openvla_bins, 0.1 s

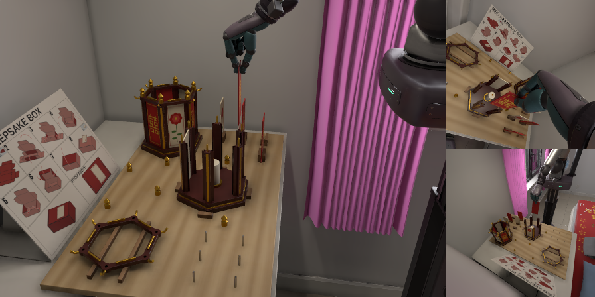R 38 -195 1002, -1 83 56, -97 -13 18, 0, tips 15 38 125, 17 51 126, 7 45 64, -10 42 58, -21 40 53. Base. Camera 696, 0 -88 -48

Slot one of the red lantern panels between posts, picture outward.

128 134 130 128 128 128 0 128 128 128 128 128 128 128 128 128 128 128 128 128 128 128 128 128 128
